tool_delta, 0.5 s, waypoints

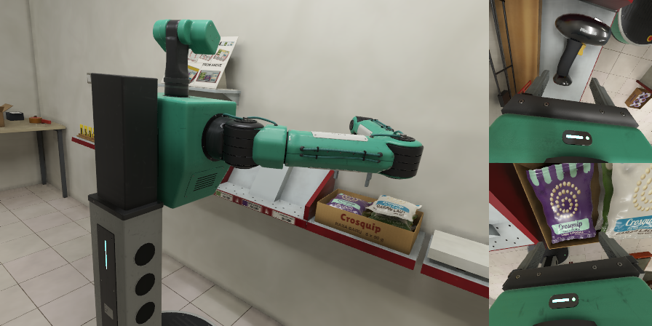R 443 335 1101, -5 100 -6, 80 1 -60, 110. L -205 403 1564, 0 100 -1, -56 -1 -83, 83. Base. Camera 496, 2 26 96, 100 -8 0

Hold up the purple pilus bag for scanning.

R548499520499496499500 L538503500500500523500 B500501500
